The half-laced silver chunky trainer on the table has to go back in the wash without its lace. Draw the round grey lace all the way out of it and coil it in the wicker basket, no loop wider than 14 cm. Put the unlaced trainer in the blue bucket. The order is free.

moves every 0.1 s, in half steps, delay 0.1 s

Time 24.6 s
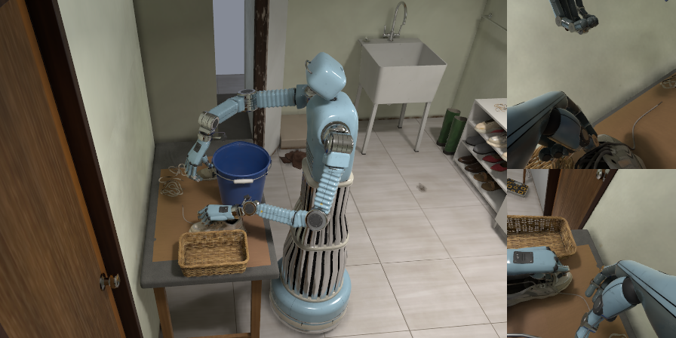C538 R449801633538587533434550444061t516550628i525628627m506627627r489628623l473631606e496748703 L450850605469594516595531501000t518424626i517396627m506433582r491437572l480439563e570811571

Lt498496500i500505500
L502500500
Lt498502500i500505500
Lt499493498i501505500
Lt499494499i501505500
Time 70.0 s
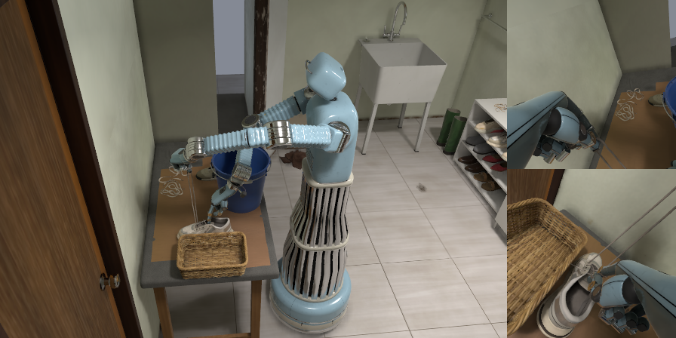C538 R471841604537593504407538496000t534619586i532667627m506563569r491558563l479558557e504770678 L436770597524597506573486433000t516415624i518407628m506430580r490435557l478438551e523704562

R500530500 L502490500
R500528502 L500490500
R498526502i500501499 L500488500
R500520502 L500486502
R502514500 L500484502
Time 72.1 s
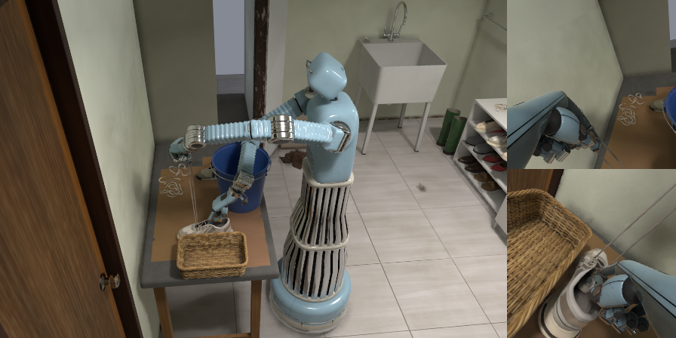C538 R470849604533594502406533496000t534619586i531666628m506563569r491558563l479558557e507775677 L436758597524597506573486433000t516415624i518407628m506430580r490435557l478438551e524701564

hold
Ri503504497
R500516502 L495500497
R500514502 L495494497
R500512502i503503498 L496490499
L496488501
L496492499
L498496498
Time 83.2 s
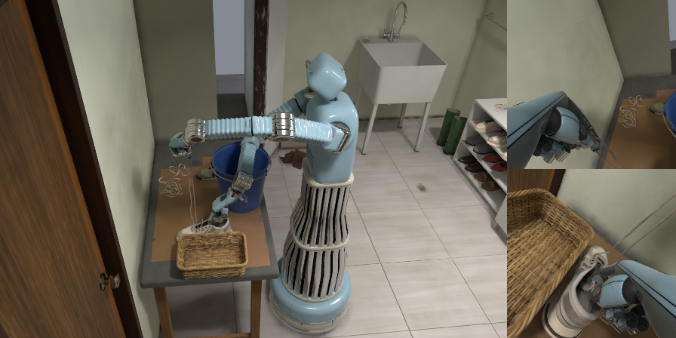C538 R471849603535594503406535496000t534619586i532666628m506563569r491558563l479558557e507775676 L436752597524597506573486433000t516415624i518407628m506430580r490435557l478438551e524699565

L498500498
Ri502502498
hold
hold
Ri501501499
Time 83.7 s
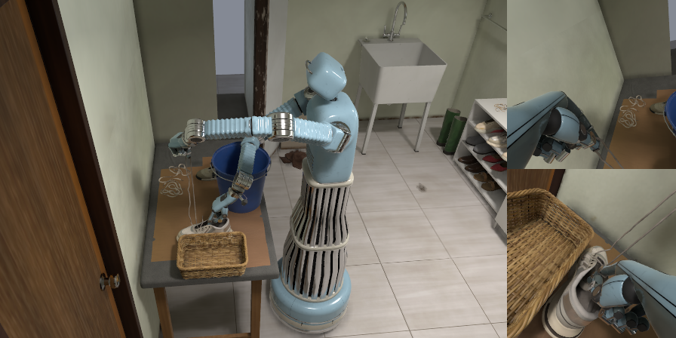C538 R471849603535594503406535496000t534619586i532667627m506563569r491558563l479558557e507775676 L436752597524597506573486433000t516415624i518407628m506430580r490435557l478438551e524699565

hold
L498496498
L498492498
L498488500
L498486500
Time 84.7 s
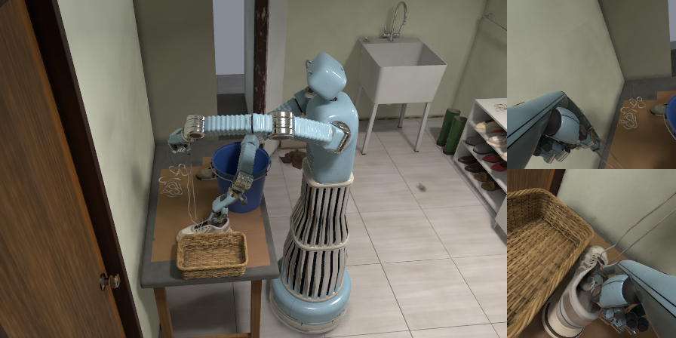C538 R471849603535594503406535496000t534619586i532667627m506563569r491558563l479558557e507775676 L436747597524597506573486433000t516415624i518407628m506430580r490435557l478438551e524697566

hold
Ri501500500
hold
hold
hold
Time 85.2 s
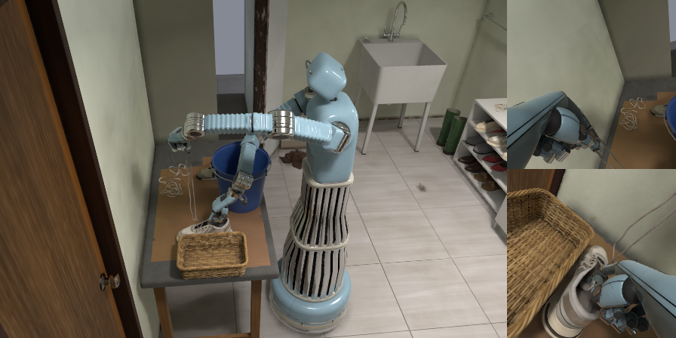C538 R471849603535594503406535496000t534619586i532667627m506563569r491558563l479558557e507775676 L436746597524597506573486433000t516415624i518407628m506430580r490435557l478438551e524697566

hold
hold
hold
hold
hold
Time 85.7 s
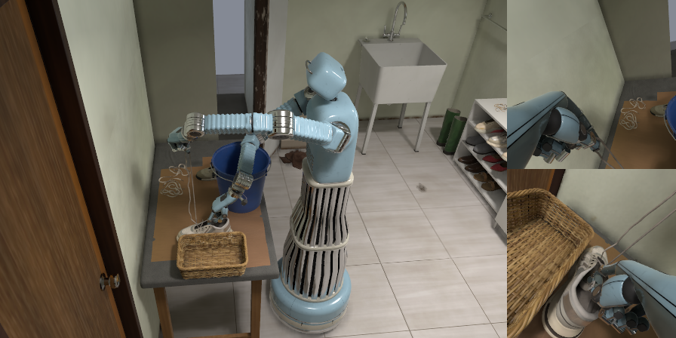C538 R471849603535594503406535496000t534619586i532667627m506563569r491558563l479558557e507775676 L436746597524597506573486433000t516415624i518407628m506430580r490435557l478438551e524697566

hold
hold
Ri502501500 L498498500
L498494500
L498490500
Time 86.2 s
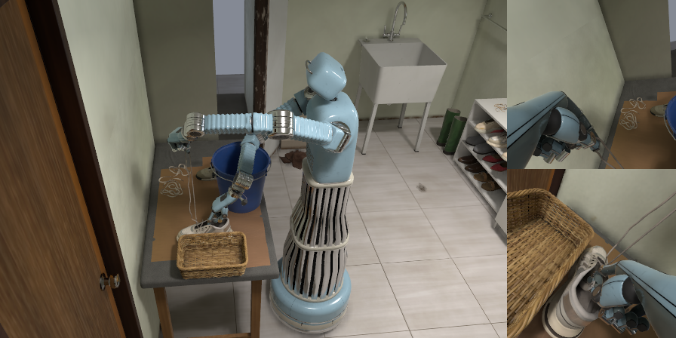C538 R471849603535594503406535496000t534619586i532667627m506563569r491558563l479558557e507775676 L436746597524597506573486433000t516415624i518407628m506430580r490435557l478438551e524697566

L498490500
Ri501501500
hold
L500498498
hold
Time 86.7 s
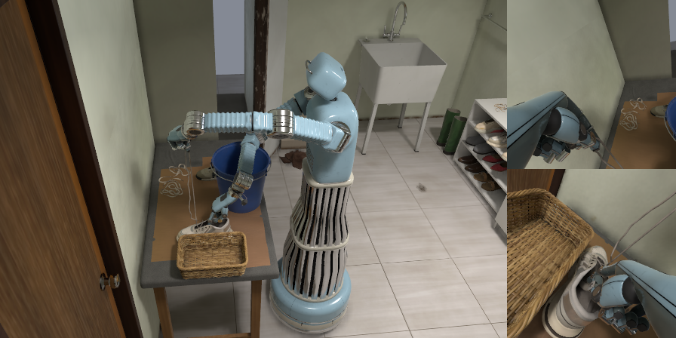C538 R471849603535594503406535496000t534619586i532667628m506563569r491558563l479558557e507775676 L436745597524597506573486433000t516415624i518407628m506430580r490435557l478438551e524697566

Ri501500499
hold
Ri502501499
hold
hold
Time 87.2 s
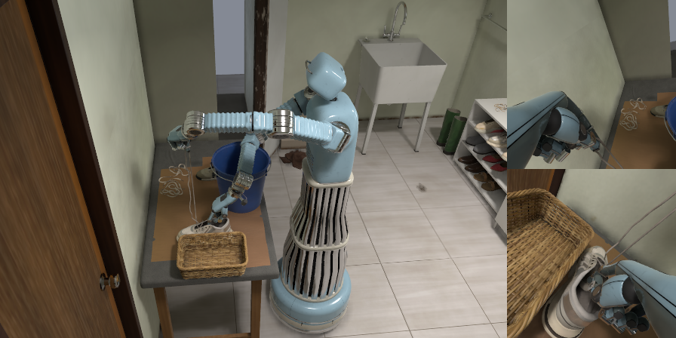C538 R471849603535594503406535496000t534619586i532666627m506563569r491558563l479558557e507775676 L436745597524597506573486433000t516415624i518407628m506430580r490435557l478438551e524697566

hold
hold
Ri501502499
hold
hold
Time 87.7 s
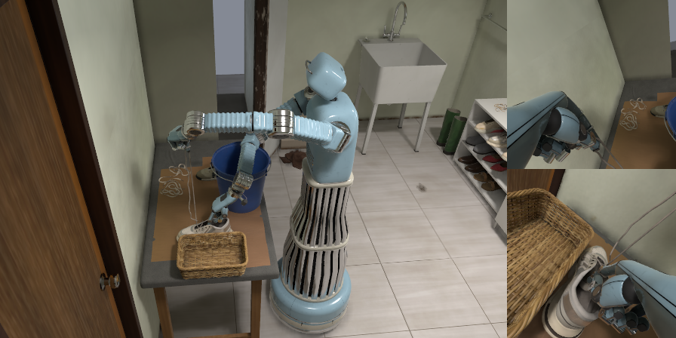C538 R471849603535594503406535496000t534619586i532667627m506563569r491558563l479558557e507775676 L436745597524597506573486433000t516415624i518407628m506430580r490435557l478438551e524697566

hold
Ri502502498
hold
Ri502501498
hold
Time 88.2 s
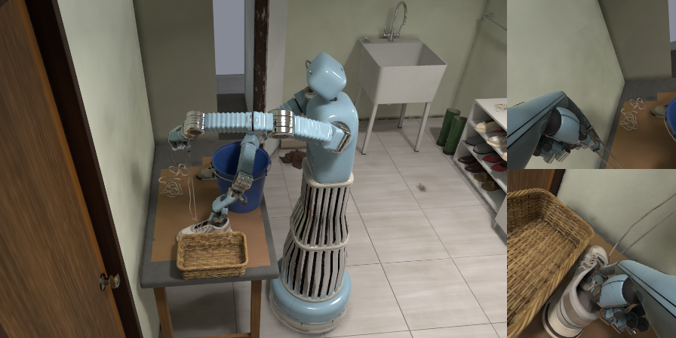C538 R471849603535594503406535496000t534619586i532667627m506563569r491558563l479558557e507775676 L436745597524597506573486433000t516415624i518407628m506430580r490435557l478438551e524697566

hold
Ri501501500
Ri501502500
Ri501501500
Ri501501500
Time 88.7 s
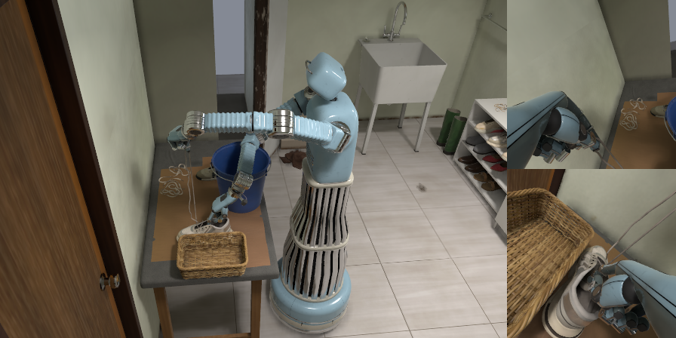C538 R471849603535594503406535496000t534619586i532667627m506563569r491558563l479558557e507775676 L436745597524597506573486433000t516415624i518407628m506430580r490435557l478438551e524697566

hold
hold
hold
hold
hold
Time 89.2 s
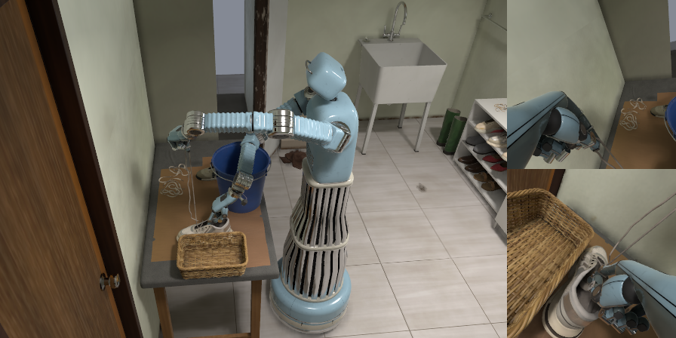C538 R471849603535594503406535496000t534619586i532667627m506563569r491558563l479558557e507775676 L436745597524597506573486433000t516415624i518407628m506430580r490435557l478438551e524697566

hold
hold
hold
hold
hold
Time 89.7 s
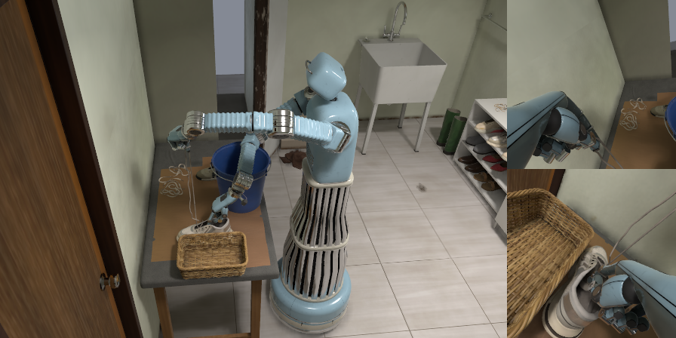C538 R471849603535594503406535496000t534619586i532667627m506563569r491558563l479558557e507775676 L436745597524597506573486433000t516415624i518407628m506430580r490435557l478438551e524697566

hold
hold
Ri502501499
hold
hold
R500494502 L498502500
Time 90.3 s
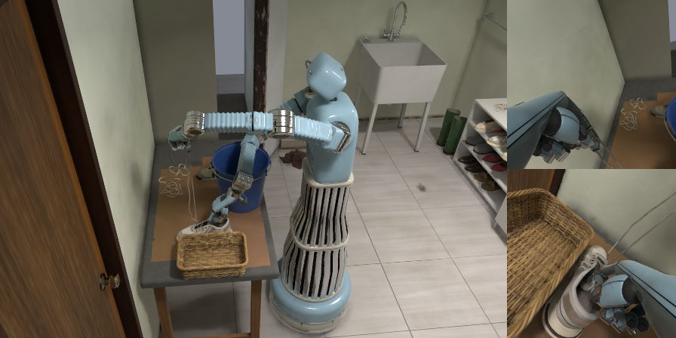C538 R471849603535594503406535496000t534619586i532667627m506563569r491558563l479558557e507775676 L436745597524597506573486433000t516415624i518407628m506430580r490435557l478438551e524697566

R500480500 L498506500
R498466498e490476500
R498458498e488472500
R494456499i499499501
R485460499
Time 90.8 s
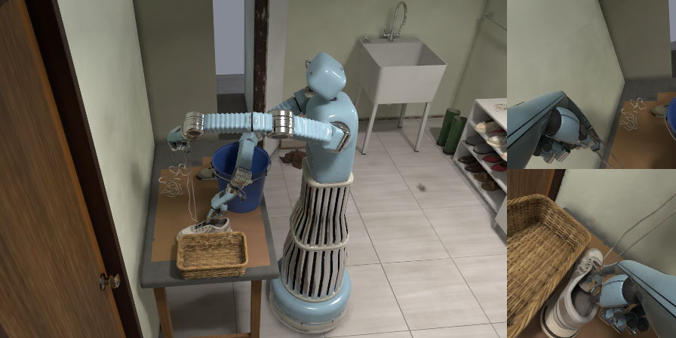C538 R470842603537593503407537496000t534619586i534668626m506563569r491558563l479558557e504769677 L436745597524597506573486433000t516415624i518407628m506430580r490435557l478438551e524697566

R473474497i498499501
R465492497i499500500
R471504498
R484512499
R494518499
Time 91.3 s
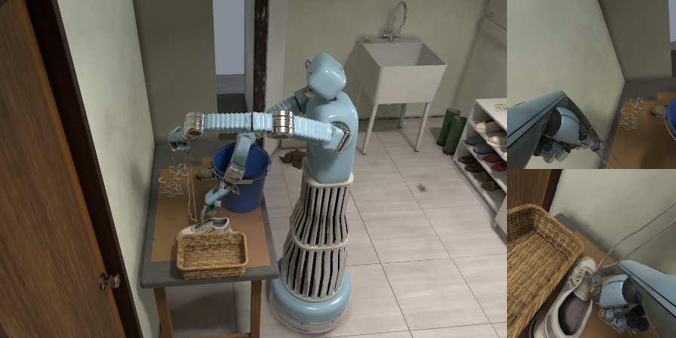C538 R463838602538593504407538496000t534619586i532667627m506563569r491558563l479558557e504767674 L436745597524597506573486433000t516415624i518407628m506430580r490435557l478438551e524697566

R500522500
R500522500
R500522500
R500522502
R502520502
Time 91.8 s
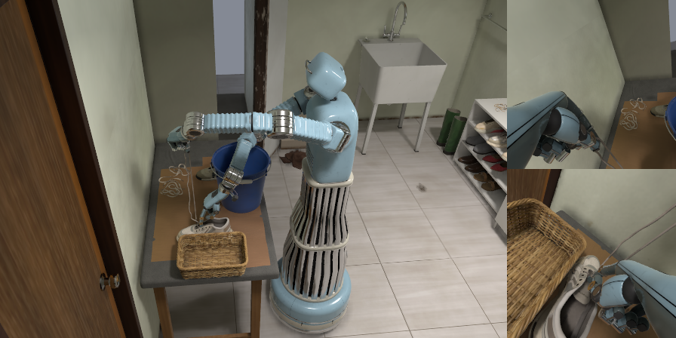C538 R462845602537593503407537496000t534619586i532668626m506563569r491558563l479558557e506770673 L436745597524597506573486433000t516415624i518407628m506430580r490435557l478438551e524697566

R502514502
Ri499498501
Ri499497502
hold
Ri499496502
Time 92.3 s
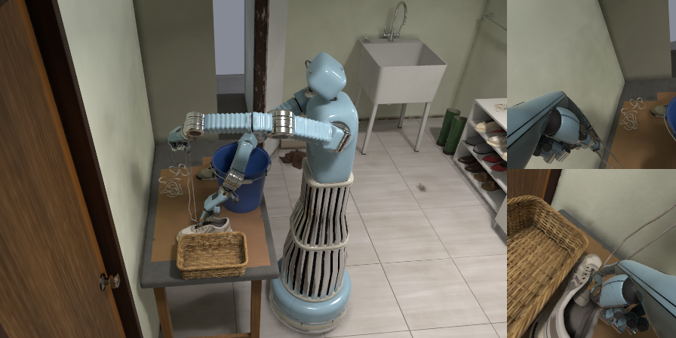C538 R462846602536593503407536496000t534619586i532668626m506563569r491558563l479558557e506771672 L436746597524597506573486433000t516415624i518407628m506430580r490435557l478438551e524697566

Ri499496502
Ri499496502
L502498502
Ri499497502
hold
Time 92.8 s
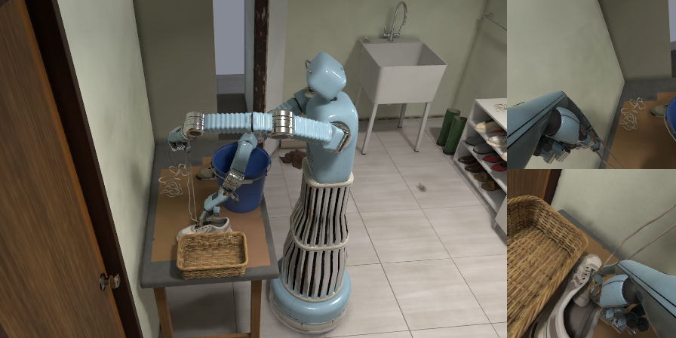C538 R462846602536593503407536496000t534619586i532667626m506563569r491558563l479558557e506771673 L436745597524597506573486433000t516415624i518407628m506430580r490435557l478438551e525696566

Ri499497503 L500498500
hold
Ri498497503
R503504504i498496502
hold
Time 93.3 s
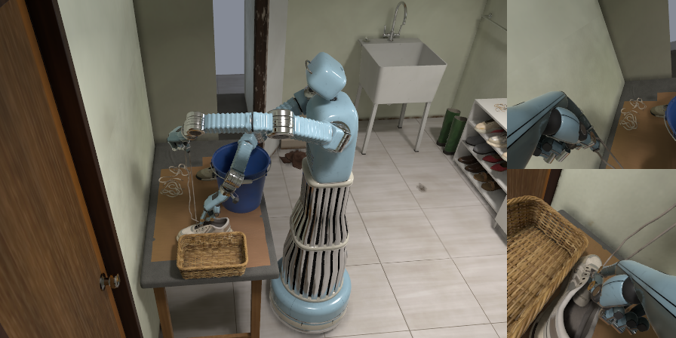C538 R462846602536593503407536496000t534619586i531667628m506563569r491558563l479558557e506771673 L436745597524597506573486433000t516415624i518407628m506430580r490435557l478438551e525697566

hold
R502484502
R504468501
R511464502e487478509
R521470504i501502499
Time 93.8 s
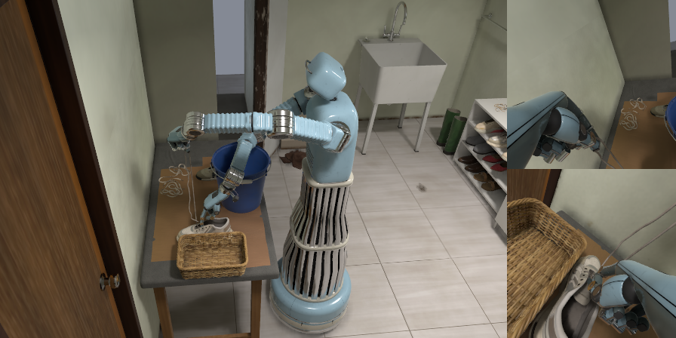C538 R463841602537593503407537496000t534619586i530664629m506563569r491558563l479558557e505768674 L436745597524597506573486433000t516415624i518407628m506430580r490435557l478438551e525696566

R531484504i501503498
R536498505
R529514502i501501499
R515530501
R506538501
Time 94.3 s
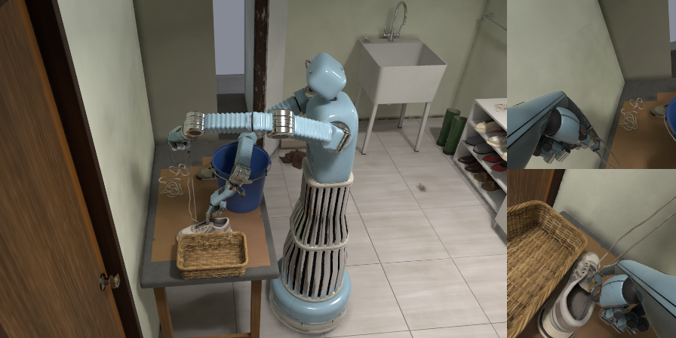C538 R470842603537593503407537496000t534619586i532667627m506563569r491558563l479558557e505770677 L436745597524597506573486433000t516415624i518407628m506430580r490435557l478438551e524696566

R502536500
R502528500
R502520502 L502498502
R502516502 L502492502
R502512500 L500484500
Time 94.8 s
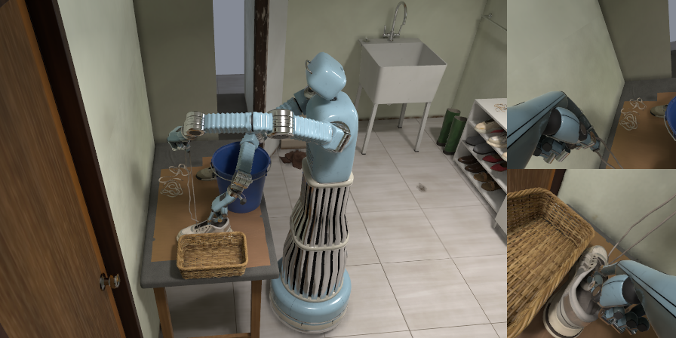C538 R471849603537593503407537496000t534619586i532666627m506563569r491558563l479558557e507774676 L436745597524597506573486433000t516415624i518407628m506430580r490435557l478438551e525696566

R502512502 L500480500
L498482500
Ri501501500 L498484500
L498482500
L498480500
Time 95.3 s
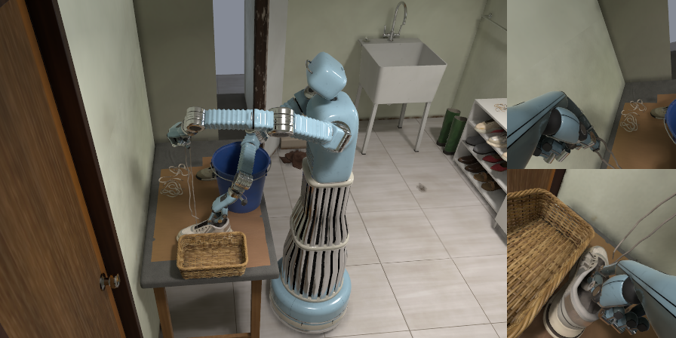C538 R471849603535594503406535496000t534619586i531666628m506563569r491558563l479558557e507774676 L437740597524597506573486433000t516415624i518407628m506430580r490435557l478438551e524695568

L498482500
Ri501502499 L498482500
L498482500
Ri502502499 L498482498
L498484498
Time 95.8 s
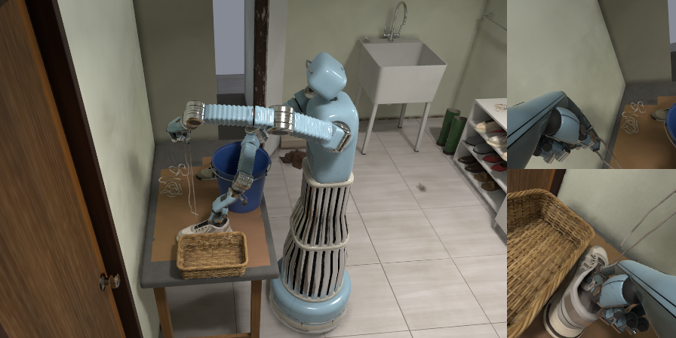C538 R471849603535594503406535496000t534619586i531666628m506563569r491558563l479558557e507774676 L437734598524597506573486433000t516415624i518407628m506430580r490435557l478438551e524694569

hold
Ri502502498
hold
hold
hold
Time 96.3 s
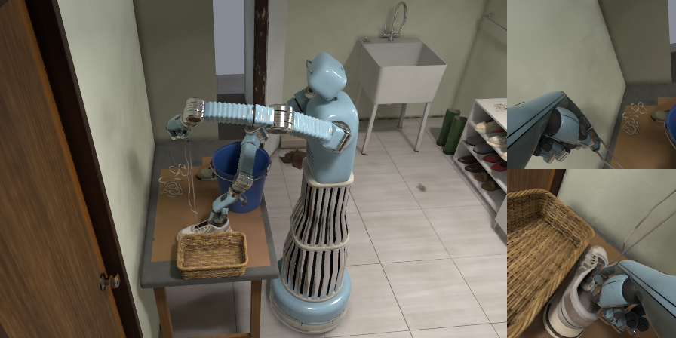C538 R471849603535594503406535496000t534619586i532666627m506563569r491558563l479558557e507774676 L437733597524597506573486433000t516415624i518407628m506430580r490435557l478438551e524694570

hold
Ri502503499 L496502499
hold
L496502499
hold
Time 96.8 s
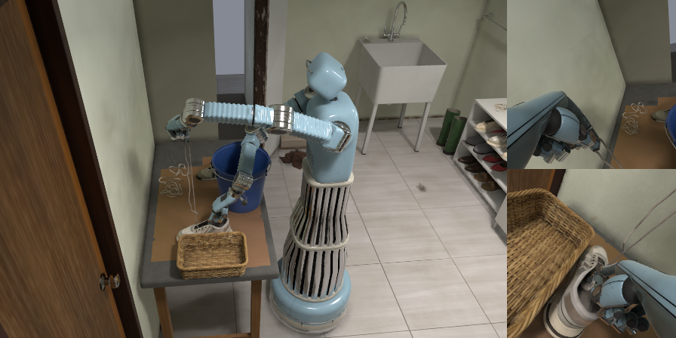C538 R471849603535594503406535496000t534619586i532667628m506563569r491558563l479558557e507774676 L436733597524597506573486433000t516415624i518407628m506430580r490435557l478438551e523695570

Ri502503498
hold
Ri502503497
hold
L498500498
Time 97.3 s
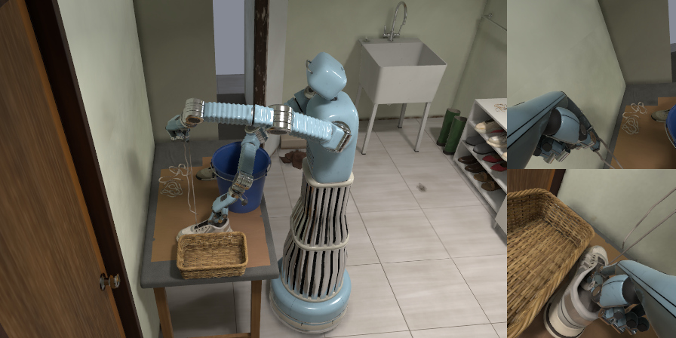C538 R471849603535594503406535496000t534619586i532667627m506563569r491558563l479558557e507774676 L436733597524597506573486433000t516415624i518407628m506430580r490435557l478438551e523695570

L498496498
Ri502502499 L498492500
L498490500
L498488500
L498486498
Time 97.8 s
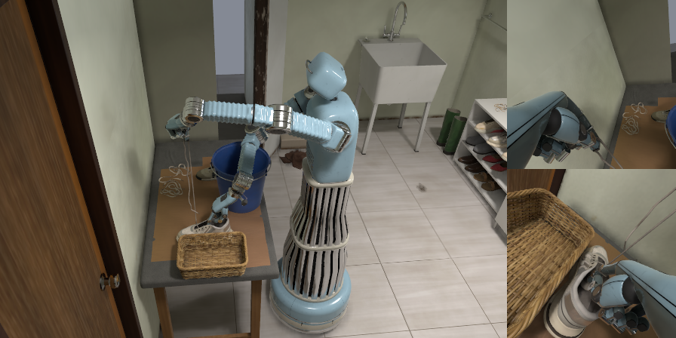C538 R471849603535594503406535496000t534619586i532667626m506563569r491558563l479558557e507774676 L436731597524597506573486433000t516415624i518407628m506430580r490435557l478438551e523695571

Ri501502499 L500486498
L500492500
Ri501501500
hold
hold
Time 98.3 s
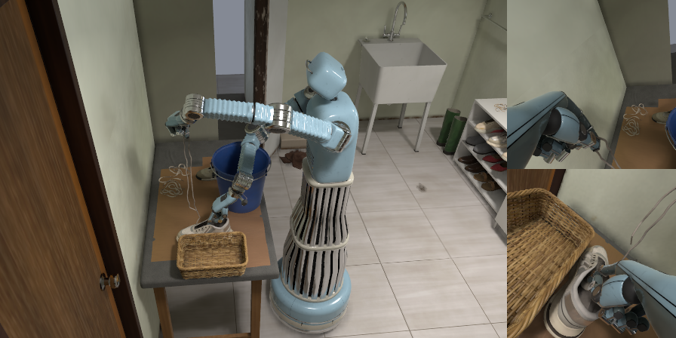C538 R471849603535594503406535496000t534619586i532667627m506563569r491558563l479558557e507774676 L436729597524597506573486433000t516415624i518407628m506430580r490435557l478438551e523694572

hold
hold
hold
L498492498
L498480498
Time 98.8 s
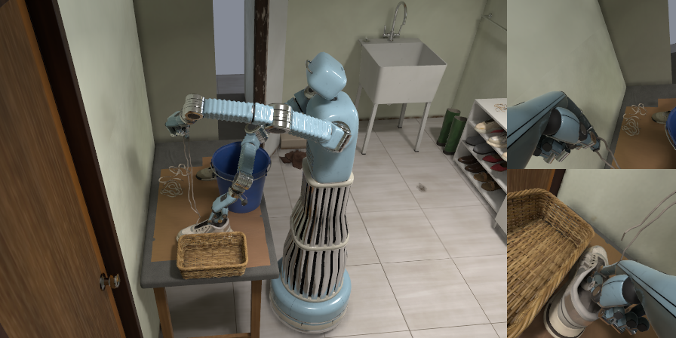C538 R471849603535594503406535496000t534619586i532667627m506563569r491558563l479558557e507774676 L436729597524597506573486433000t516415624i518407628m506430580r490435557l478438551e522695572

L498476500
L498478500
L498478498
L498478500
L498478500
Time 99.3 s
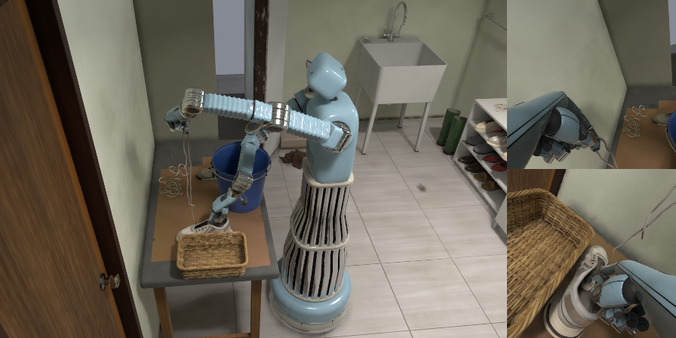C538 R471849603535594503406535496000t534619586i532667627m506563569r491558563l479558557e507774676 L436722597524597506573486434000t516415624i518407628m506430580r490435557l478438551e519696577

L498480500
L500488500
Ri501501499 L500496500
hold
hold
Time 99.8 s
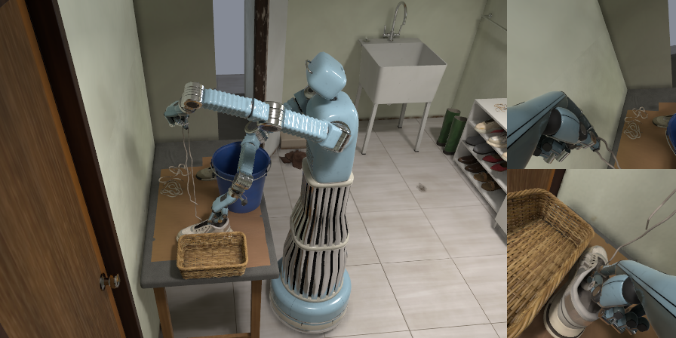C538 R471849603535594503406535496000t534619586i532667627m506563569r491558563l479558557e507774676 L437718597524597506573486434000t516415624i518407628m506430580r490435557l478438551e517698581

L498502500
hold
hold
hold
hold
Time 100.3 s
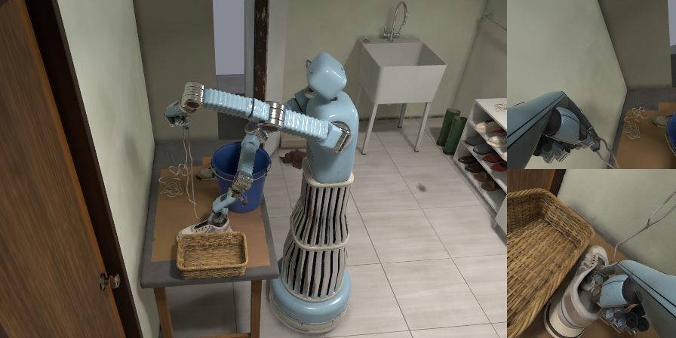C538 R471849603535594503406535496000t534619586i532667627m506563569r491558563l479558557e507774676 L437718597524597506573486433000t516415624i518407628m506430580r490435557l478438551e517698581

L498500500
Ri501500500
hold
hold
hold
